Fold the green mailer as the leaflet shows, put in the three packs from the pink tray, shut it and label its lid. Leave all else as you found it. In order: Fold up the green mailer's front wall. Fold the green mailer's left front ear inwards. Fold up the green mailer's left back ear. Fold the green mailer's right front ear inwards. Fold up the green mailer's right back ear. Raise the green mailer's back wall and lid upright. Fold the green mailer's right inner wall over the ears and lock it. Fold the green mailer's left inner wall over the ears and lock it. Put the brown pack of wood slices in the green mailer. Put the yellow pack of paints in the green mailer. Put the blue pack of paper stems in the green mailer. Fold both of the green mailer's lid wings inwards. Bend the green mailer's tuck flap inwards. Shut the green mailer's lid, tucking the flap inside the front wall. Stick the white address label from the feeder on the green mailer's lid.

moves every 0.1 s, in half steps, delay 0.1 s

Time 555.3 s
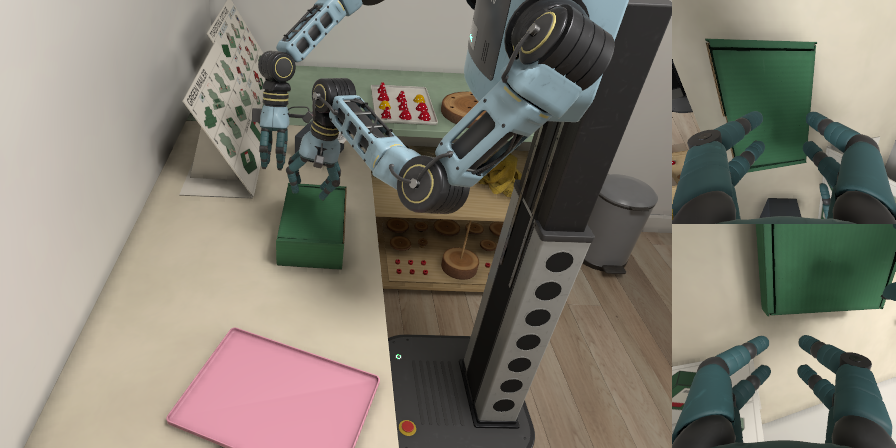C537 R473666537497596471498471404028t518478631i519522631m481522631r481478631e527571591 L493661504483599501402483506044t519530630i519470631m481470631r481530630e546617441

R534492524538478522500t500507498i500489497m500489497r500511497 L478482502
R534494520542478524500t500503499i500496499m500496499r500504499e504482508
R536496522542478524500t500508498i500488496m500488496r500512496e506496508
R534496524542480524500t500498502i500505502m500504502r500496502e508512508 L502500498
R532496522540478526500t500497502i500506502r500495502
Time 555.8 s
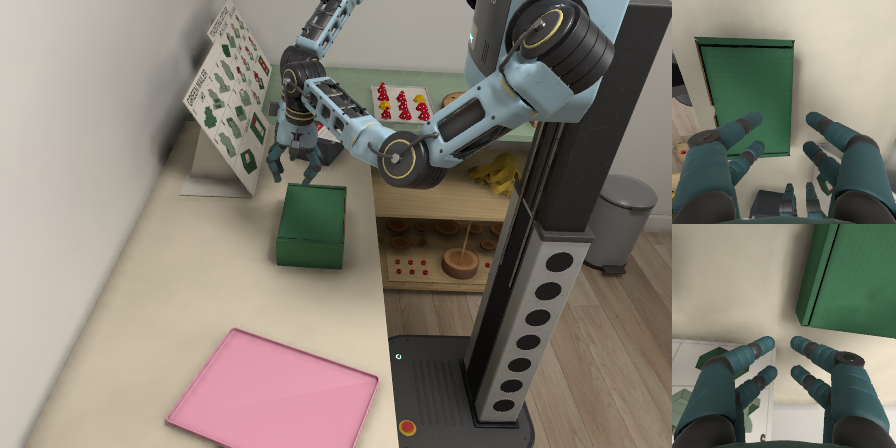C537 R480664544483599496515498401013t518484629i519513629m481514629r481486629e529565594 L486656505490600500401490504044t519530630i519470631m481470631r481530630e540611446

R532498522540478526500
R532498520540478526500e504518502
R532498520540480524500e502524498
R532496520540480526500e504530498
R532496522540480526500e506534498
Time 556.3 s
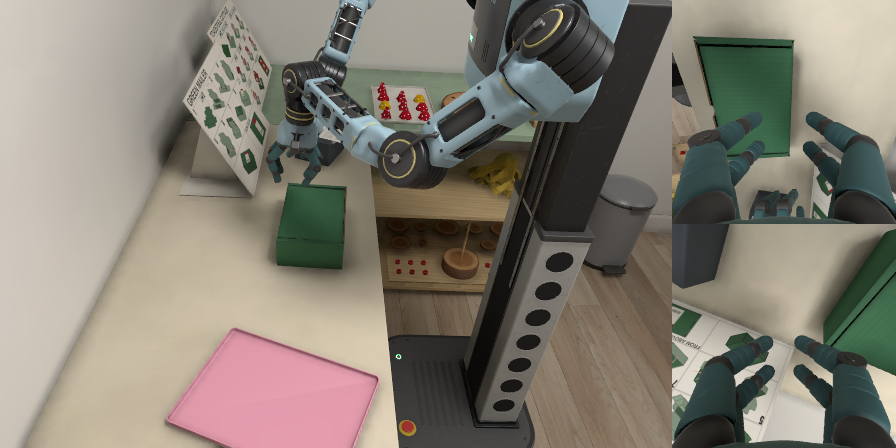C537 R486664550465592519527529408021t518481631i519519631m481519631r481481631e531568596 L486657505490600500401490504044t519530630i519470631m481470631r481530630e540611446

R532496522542478526500e508540498
R532498524542478526500e510544498
R534498522542478526500e510546496
R534500522540478526500e516550498
R534500524540480526500e524556502
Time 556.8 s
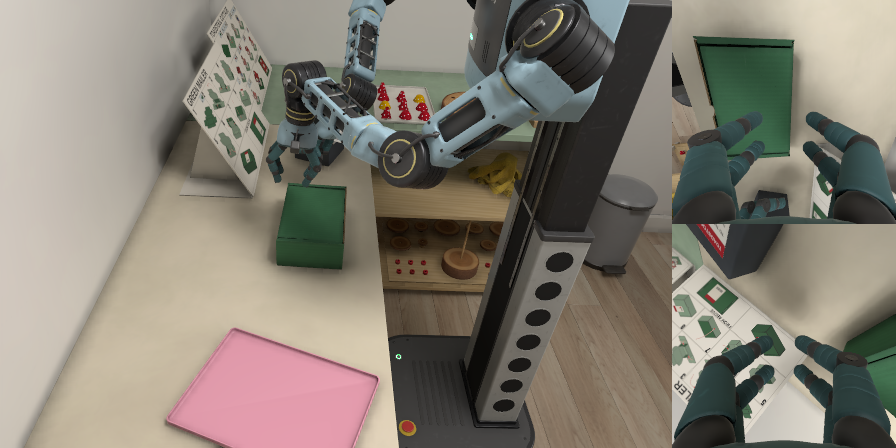C537 R491663555445575536532559426022t518481631i519519631m481519631r481481631e532576596 L486657505490599500401490504044t519530630i519470631m481470631r481530630e540611446

R532500524540480526500e530558504
R532500524540480526500e534558504
R532498524540478526500e538556504
R544500534540478526500e550552514
R560502550538480524500e568544530
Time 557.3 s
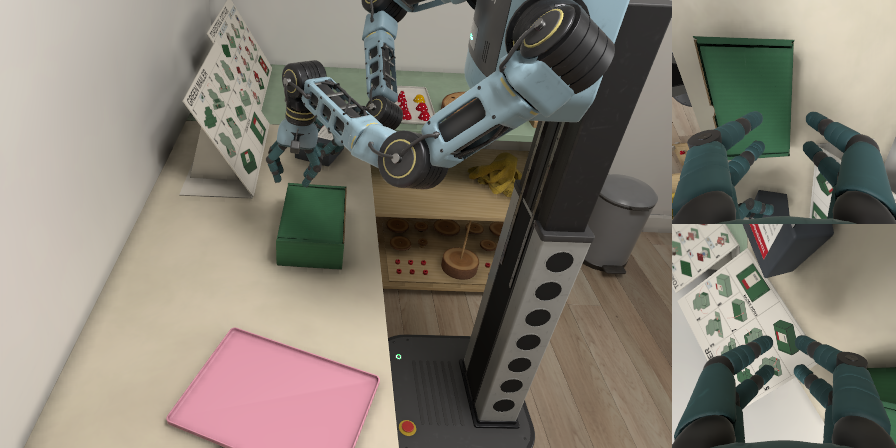C537 R497663561427552544529582450022t518481631i519519631m481519631r481481631e538587596 L486656505490599500401490504044t519530630i519470631m481470631r481530630e540611446

R582504570536482524500e586534544
R598504586534482522500e600522553
R608504599532482522500e606510555
R611504603532482520500e606504549
R610508601532484520500e600502538
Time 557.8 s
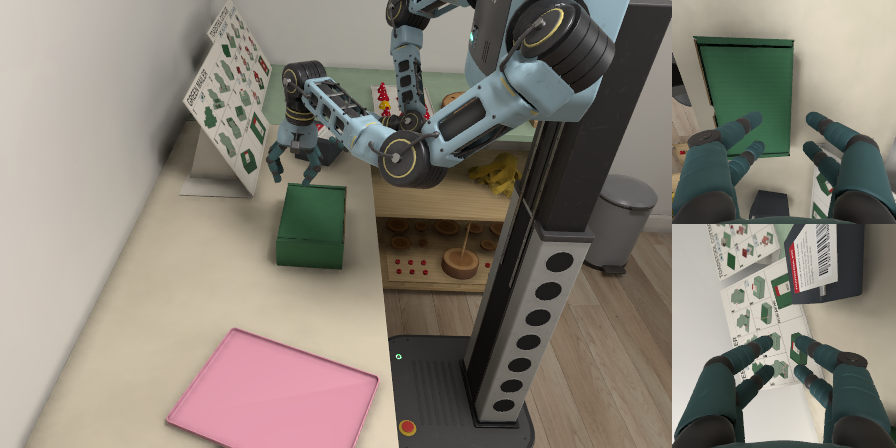C537 R512663575415528544519595476022t518481631i519519631m481519631r481481631e556594605 L486656505490599500401490504044t519530630i519470631m481470631r481530630e540611446

R604514595530484518500e590506524
R576540576524488516500e570526502
R538582550e540554472
R508592524
R496568508502500500500
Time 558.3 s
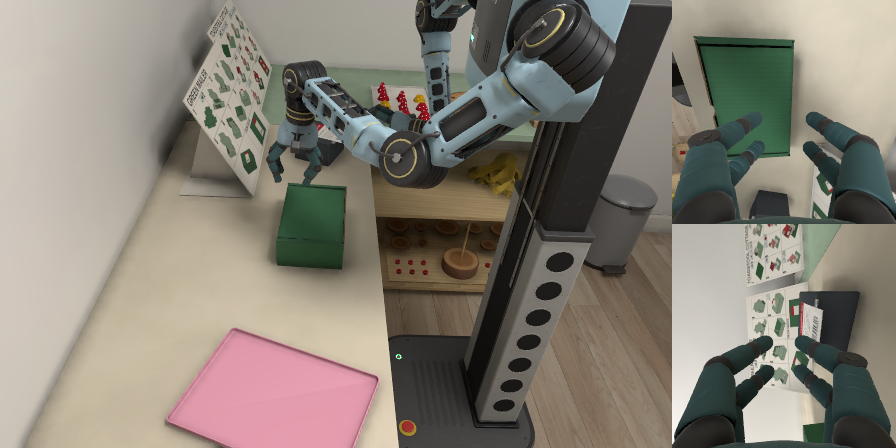C537 R530669593408509538508600496022t518481631i519519631m481519631r481481631e572597609 L486656505490599500401490504044t519530630i519470631m481470631r481530630e540611446

hold
hold
hold
hold
hold
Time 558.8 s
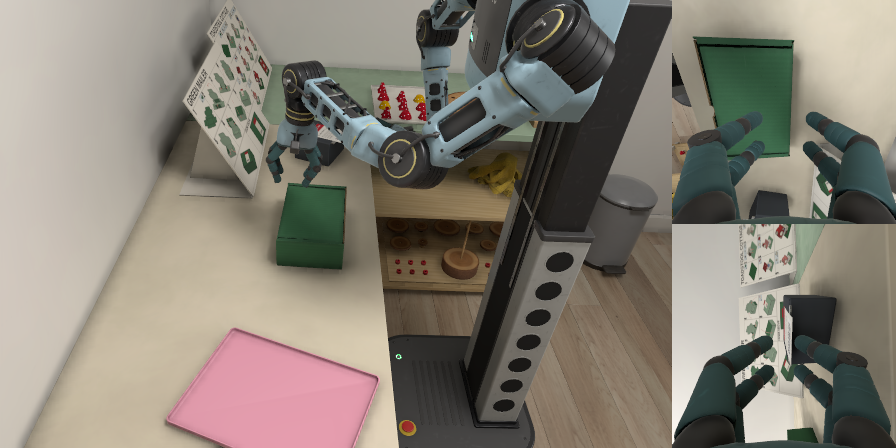C537 R530677594408508538508600497022t518481631i519519631m481519631r481481631e573603604 L486657505490599500401490504044t519530630i519470631m481470631r481530630e540611446

hold
R502498496
R502500496 L502498496
hold
hold
hold
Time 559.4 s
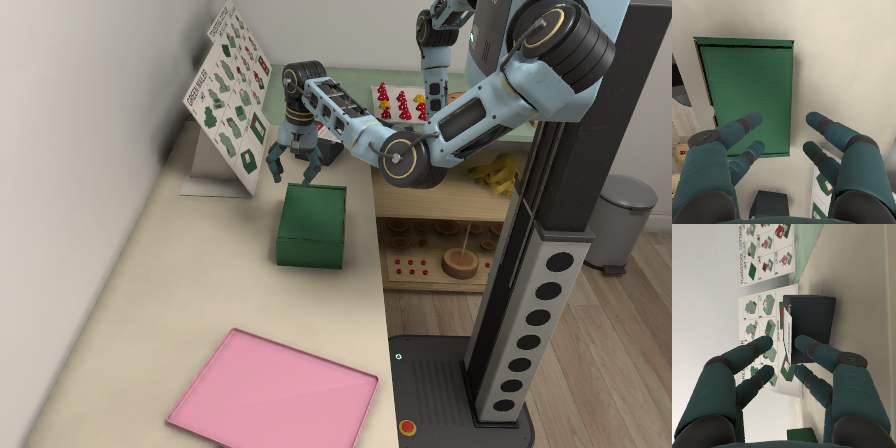C537 R530677594408509538508600497022t518481631i519519631m481519631r481481631e573603604 L486656505490599500401490504044t519530630i519470631m481470631r481530630e540611446

R484506504t500501500m500499500
R470514508t500504499i500495499m500494498r500505499
R464514512t500504500i500496500m500496500r500504500
R470510510t500505498i500494498m500494498r500506498
R474504510500502500500t500501501i500499501m500500501r500501501
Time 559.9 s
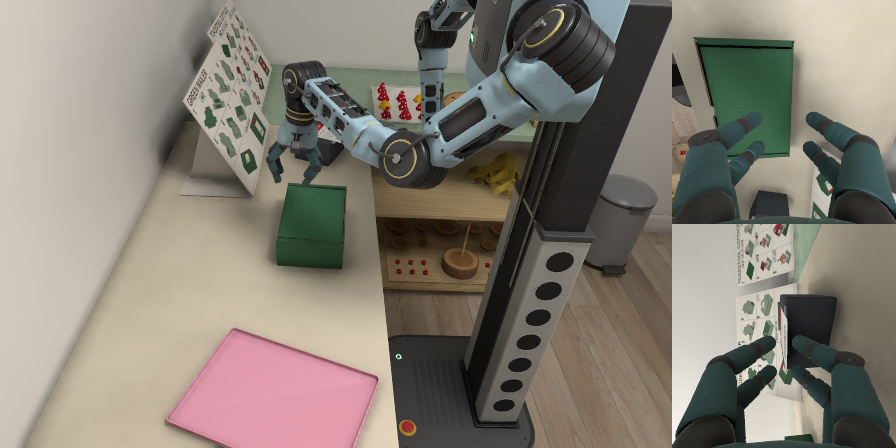C537 R525680596408509538508600497015t518485631i519516631m481515631r481484630e572604603 L486656505490599500401490504044t519530630i519470631m481470631r481530630e540611446

R478502508t500504499i500495499m500495499r500505499
R478500508t500499501i500502501m500501501r500498501
R480500508i500501501r500499501
Ri500502501
R494498502t500499500
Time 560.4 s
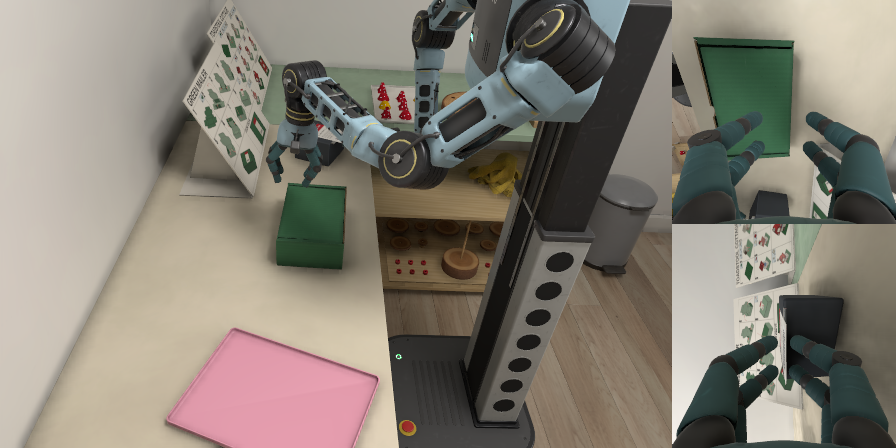C537 R520680598408509539508600497013t518486631i519515631m481514631r481485631e570604603 L486656505490599500401490504044t519530630i519470631m481470631r481530630e540611446

Rm500501500
Rt500505500i500495500m500495500r500505500
hold
Rt500505500i500495500m500495500r500506500
Rt500506500i500495500m500495500r500506500
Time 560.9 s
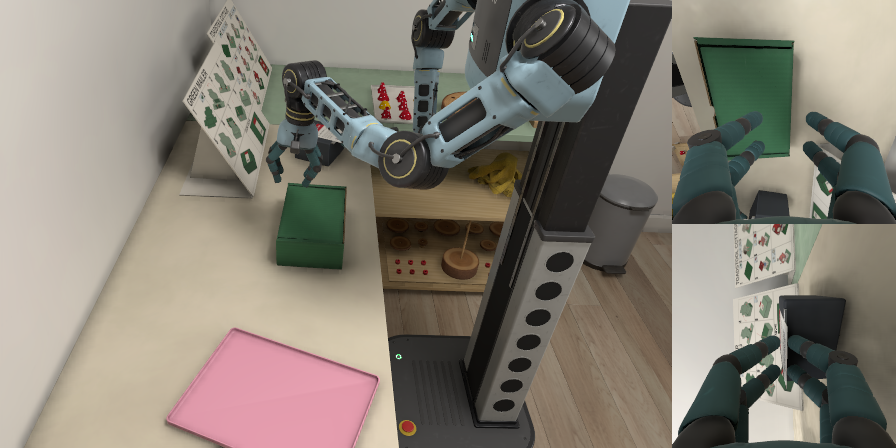C537 R520680598408509539508600497006t518489631i519511631m481511631r481489631e570604603 L486656505490599500401490504044t519530630i519470631m481470631r481530630e540611446

Rt500505500i500495500m500495500r500506500
Rt500504500i500495500m500495500
Rt500503498i500495497m500495497r500506497
Rt500508495i500488493m500488493r500513493
Rt500512493i500481489m500482489r500519489
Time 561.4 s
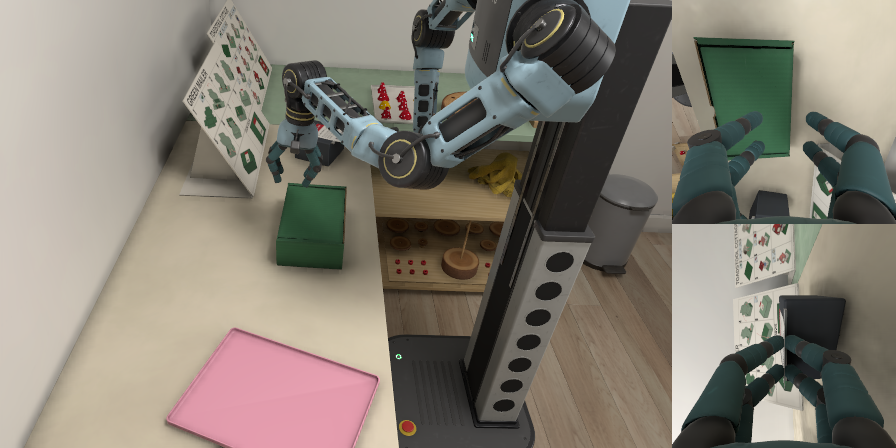C537 R520680598408509539508600497000t518494631i519507631m481507631r481494631e570604603 L486656505490599500401490504044t519530630i519470631m481470631r481530630e540611446

hold
Ri500483491m500483491 L502498498
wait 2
R504488498 Lt500489500i500511500m500511500r500489500
R504474496 L500498496m500512500
R506456496 Lt500489500i500512500m500512500r500489500
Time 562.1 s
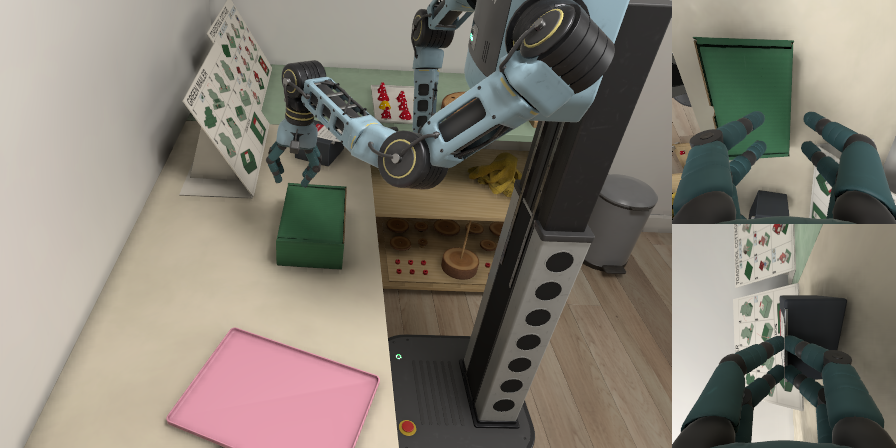C537 R519680598408509539508600497000t518495630i519506630m481506630r481495631e570604603 L486656505490600500401490504034t519525631i519475631m481475631r481525631e540611446

R510442492 Lt500499500i500503500m500503500r500497500
R512426480500498500500 Lt500492498i500513496m500513496r500487496
R510420462500494500500 Lt500499500i500502500m500502500r500499500
R502438426500490500500e494476514 L502500498t500492497i500513495m500513495r500488496
R493464392500486500500e482508490 Lt500500501i500498502m500498502r500501502
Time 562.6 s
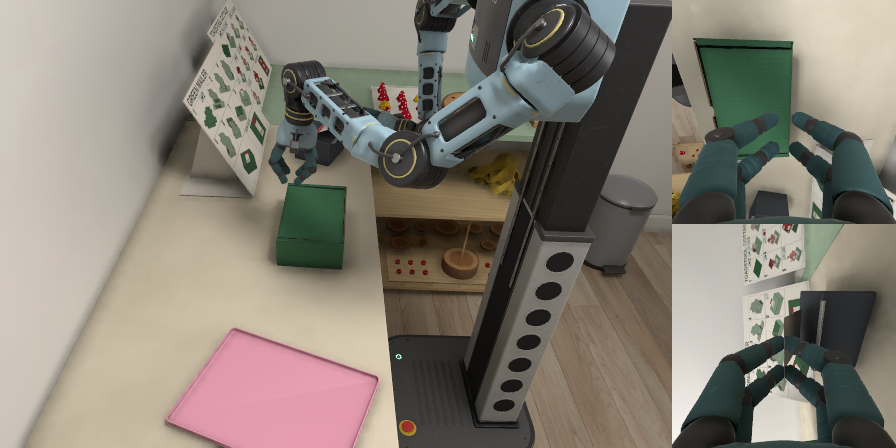C537 R521667594408510538509599496000t518495630i519506630m481506630r481495631e572595610 L486656505490599500401490504013t519516630i519486630m481487630r481514629e540611446

R485486368500484498500e474536470 Lt500496499i500506498m500506498r500494498
R483496358500482498500e472546460 Lt500502503i500495503m500494503r500504503
R483498358500482498500e472548456 Lt500497499i500506498m500505498r500494498
R483498356500482498500e470550450 Lt500502501i500495502m500495502r500504502
R483498358500482496500
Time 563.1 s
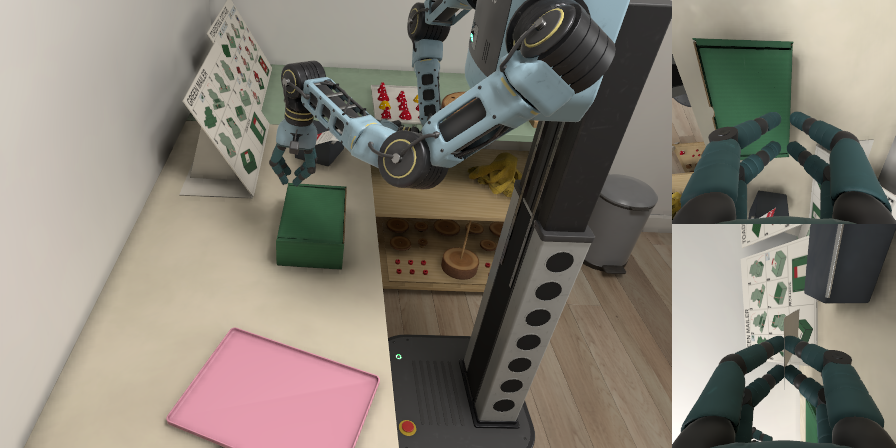C537 R518664568405512527511599497000t518495630i519506630m481506630r481495631e567600605 L486656505490599500401490504006t519513630i519490629m481490629r481510629e540611446

R483498358498482496500
R483498358498482496500 Lr500503501
R483500356498482496500
R483500356500480496500e468540426
R483500358500480496500e468536422
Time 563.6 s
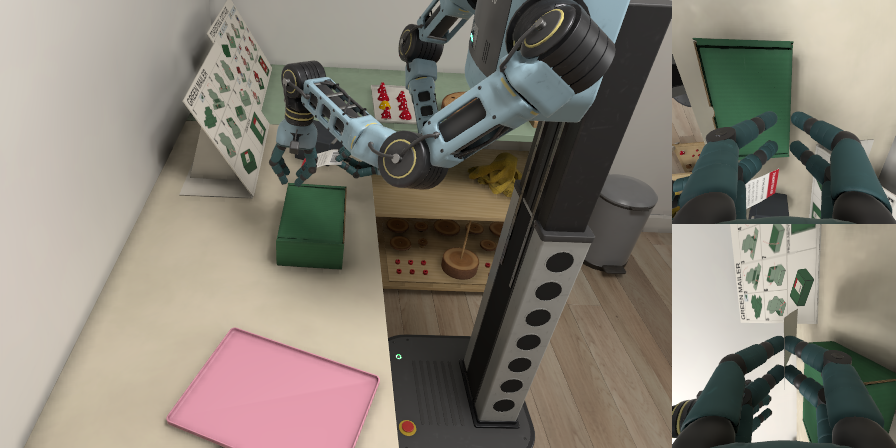C537 R514664538402515516515599498000t518495630i519506630m481506630r481495631e562611592 L486656505490599500401490504013t519515631i519485631m481485631r481515631e540611446

R483498358500480496500e468532420
R483500366498482496500
R488498404
R494498448
hold
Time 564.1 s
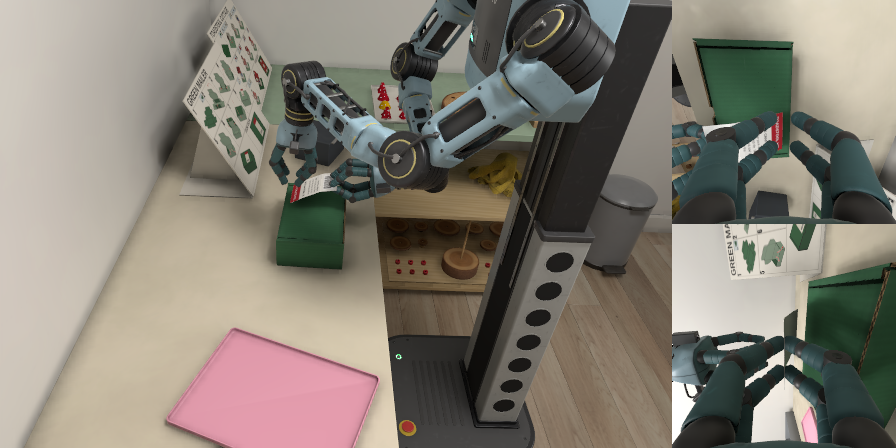C537 R510664512402517505517599499000t518495630i519506630m481506630r481495631e557618576 L486656505490599500401490504014t519515631i519485631m481485631r481515631e540611446

hold
hold
hold
hold
R500512498500500498500
R500526496500500496500 L504502500
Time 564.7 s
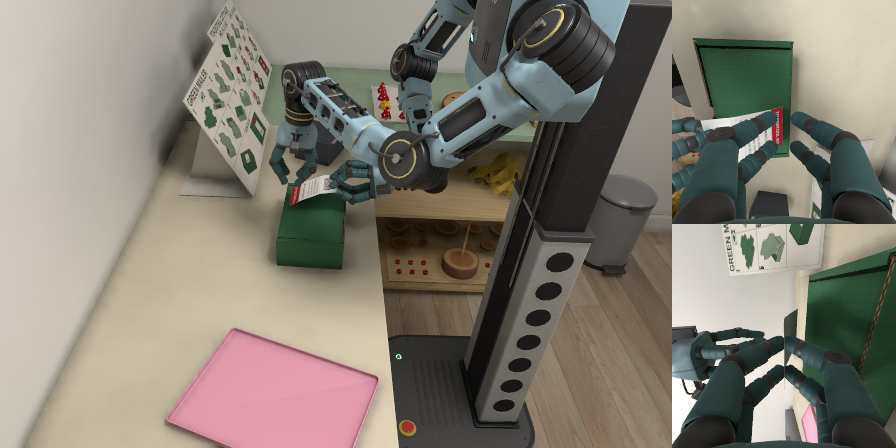C537 R510664511402517504517599499000t518495630i519506630m481506630r481495631e556618575 L486656505490599500401490504014t519515631i519485631m481485631r481515631e540611446

R500534496500500494500 L508522512
R502534496500500492500 L514546526
R504530500500500484500 L518566538
R506526500500500472500 L520572540
R506520500498500462500 L516566530
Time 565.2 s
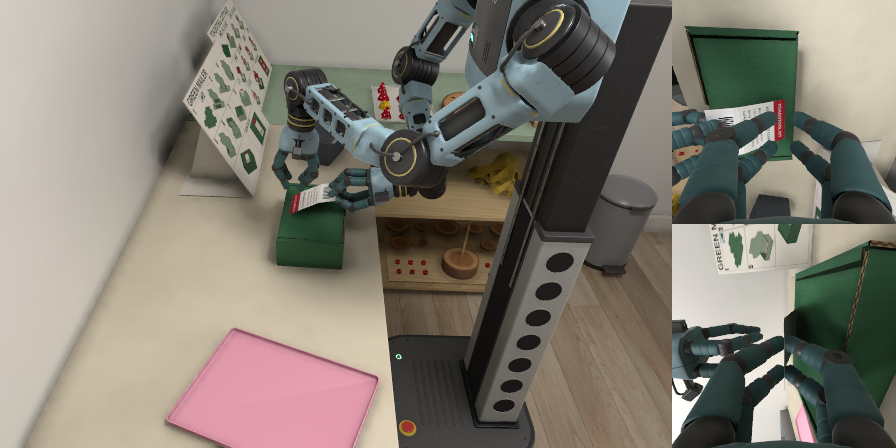C537 R510670511402522504522598499000t518495630i519506630m481506630r481495631e557619574 L487663508490600500401490504014t519515631i519485631m481485631r481515631e541611449

R504516500498500460500 L512558514
R502508498498498470500 L508550504
Rt500510495 L506544498
L506536498502500500500
R502500500500500498500 L504528498
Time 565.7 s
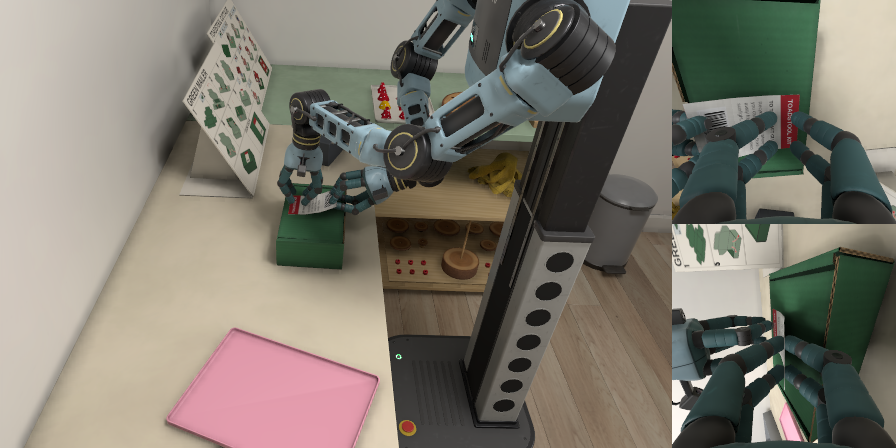C537 R510674511410543503543590498000t518495630i519506630m481506630r481495631e556617578 L489675512490600500401490504014t519515631i519485631m481485631r481515631e543611453

hold
L502512498
Lm500498501
L500508498
hold
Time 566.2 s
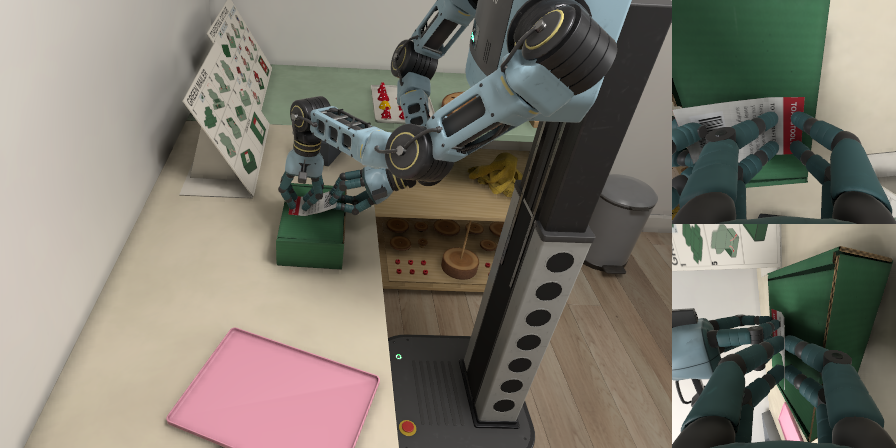C537 R510674511410544503544590498000t518495630i519506630m481506630r481495631e556617578 L490678512491600500401491504012t519515631i519486630m481487630r481515631e543611454

Li500497502m500497502
Rt500505498i500491496m500491496r500509495 Lm500496502
Rt500499500i500499500m500501500r500501500
Rt500498500i500502500m500502500r500498500 Li500497502m500496502
Rt500496500i500504500m500504500r500496500
Rt500494500i500506500m500506500r500492500 Lm500495502
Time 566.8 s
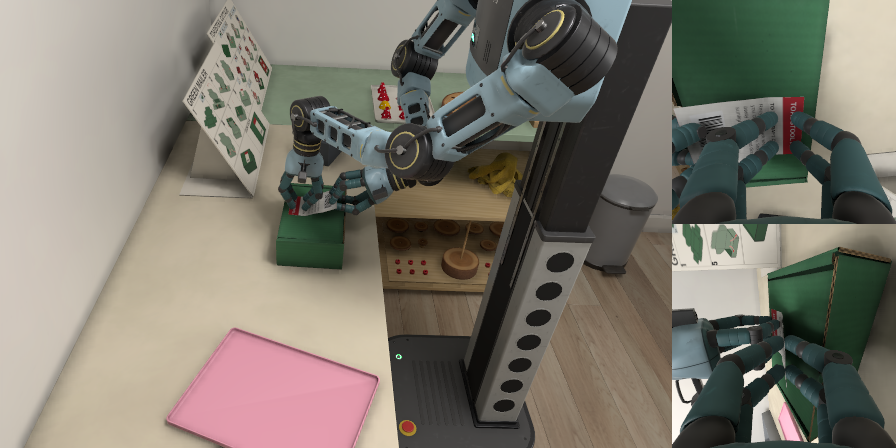C537 R511674511410544503544590498000t518493630i519508631m481508631r481493631e556617578 L490678512491600500401491504013t519515631i519486631m481486631r481515631e543611454

Rt500494500i500506500m500507500 Li500496502
Ri500504500m500506500
Rm500505500r500498500
R502498498 Li500496502m500494502
R504498498
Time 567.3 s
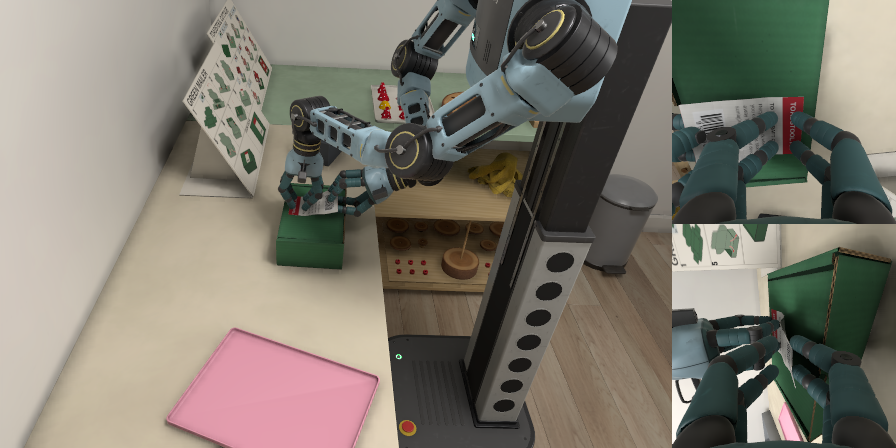C537 R510674511410544503544590498012t518486630i519514631m481517631r481486631e556617578 L490678512491600500401491504013t519515631i519486631m481486631r481515631e543611454

hold
R506500498t500500501m500499500 L502506498i500495502m500494502
R508500498
Rm500498500 L502506498m500494502
R508498498m500498500 Lm500494502
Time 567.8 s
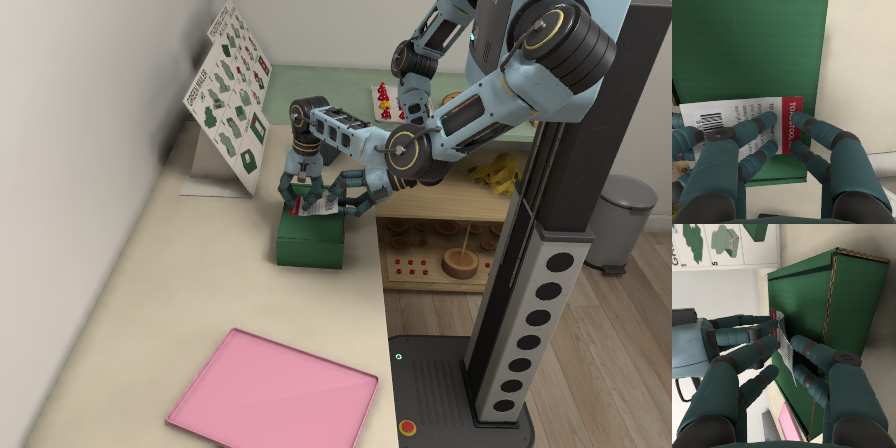C537 R511674511410544503544590498012t518486631i519514631m481517631r481486631e557617578 L489678512491600500401491504014t519515631i519485631m481485631r481515631e543611454

R508498498m500497499 Lm500494502
R512498498 L502506498i500496502
R514498498
R518498498m500497499
R520498498
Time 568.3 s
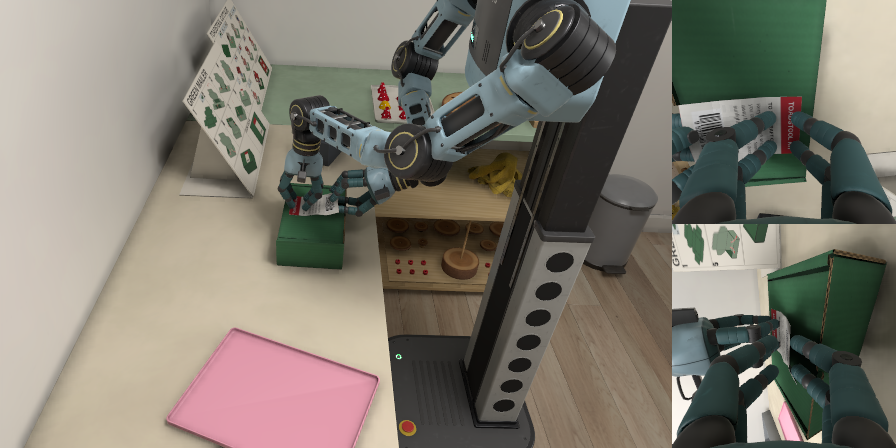C537 R512674511410544503544590498012t518486631i519514631m481516632r481486631e557617578 L489677512491600500401491504015t519515631i519484632m481484631r481515631e543611454

R526496496
R534494498 Li500498501
R538494498e506504500 Li500498501m500497501
R544494498m500501500e510504498 Li500498501
R540494498e508504498
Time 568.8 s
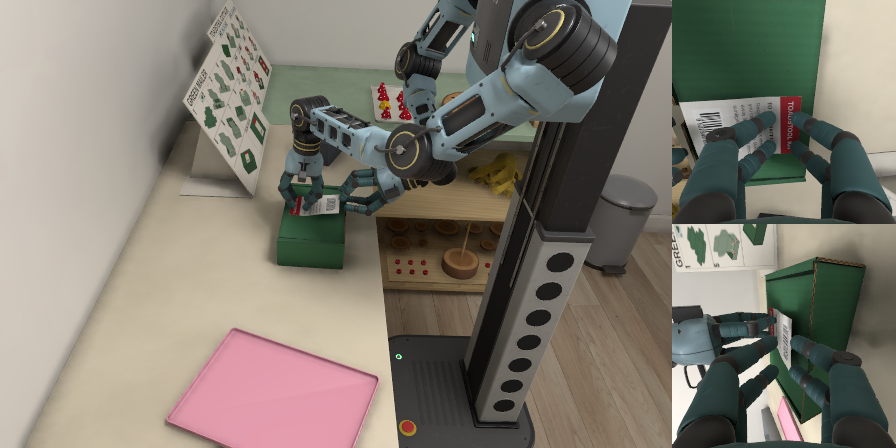C537 R518673511410544503544590498012t518486631i519514631m481513631r481486631e559618578 L490677512491600500401491504015t519515631i519484632m481484632r481515631e543611454

Li500499501m500497501
hold
Lm500498501
hold
hold
R514490534500502498500t500491499i500509500m500509500r500491500 L504492498i500499500
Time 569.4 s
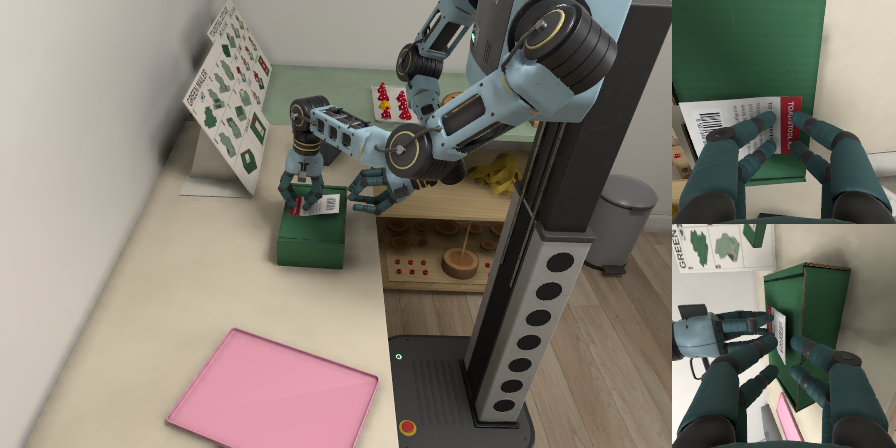C537 R522673511410544503544590498012t518486631i519514631m481514631r481486631e560619578 L490677512491600500401491504015t519515631i519484632m481484632r481515631e543611454

R522482572500502496500t500494499i500506500m500505500r500494500 L510480496500502502500
R519478606500502494500t500488500i500512500m500512500r500488500 L540474496m500499500
R507482618r500491500 L570476496i500501499m500501499
R497486620500502496500 L568494496m500502499
R491486620500502496500 L542512496m500502499
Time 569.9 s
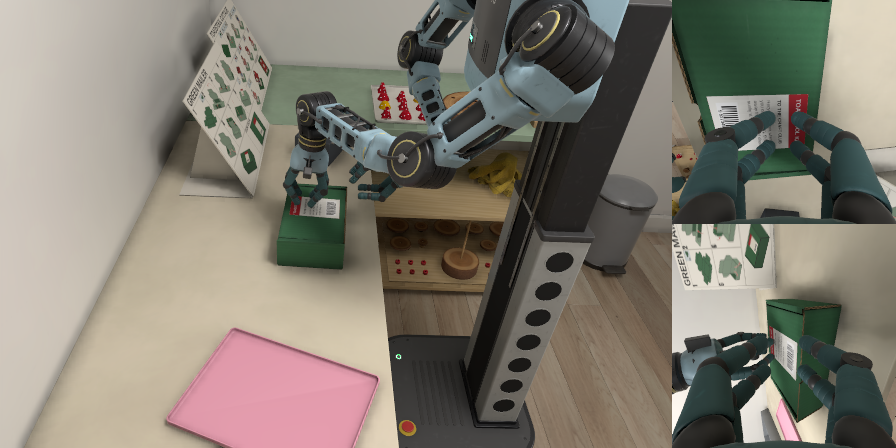C537 R524670525412547504547588498034t518474631i519525631m481525631r481475631e562612591 L494674512490599500401490505015t519515631i519484631m481483632r481515631e546614450

R487488620500502494500 L516526496
R487490614500500494500e518414576 L504532496
R492492582 L502522498
hold
R502498512 Li500500501
